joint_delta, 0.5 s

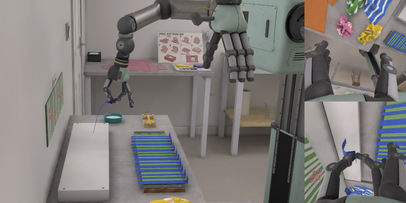R joints 92 63 -103 102 -71 -12 -34, 544 -390 236, 20 -6 -98, -93 30 -21, 0, tips 0 -6 144, 23 83 143, 0 7 145, -23 79 145. L joints -31 144 27 82 -79 46 -156, 547 423 528, 0 0 -100, 0 -100 0, 126, tips 0 76 145, 23 -74 147, 0 -74 147, -23 -74 147. Torso joints 867. Base. Camera 1093 1246 720, -39 -88 -27, -92 40 3

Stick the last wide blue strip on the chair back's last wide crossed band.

R497692507581495505386500t500509496i500500500m500483492r500501500 L499501500499500500500500 B500500500
